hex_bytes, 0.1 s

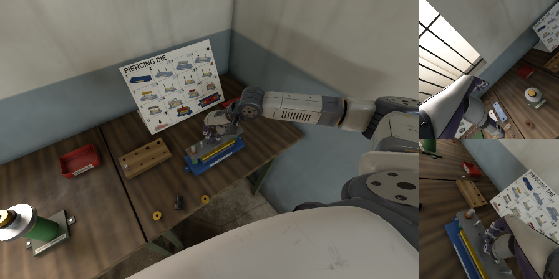R 15 545 415, -2 100 -4, -90 0 43, 3, tips 15 37 124, 24 58 125, 7 54 125, -10 42 58, -22 41 53. L -595 134 -3, 0 100 0, 41 0 -91, 96, tips 15 12 123, 21 -106 124, 4 -106 125, -13 -107 122, -28 -104 102. Base. Head -24 53. Camera 1514, 0 80 60, 100 0 0

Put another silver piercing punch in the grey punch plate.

800800800800800800FFF800800800800800800800800800800800800800800800800800800800800800000800800800800800800800800800800800800800800800800800800800800
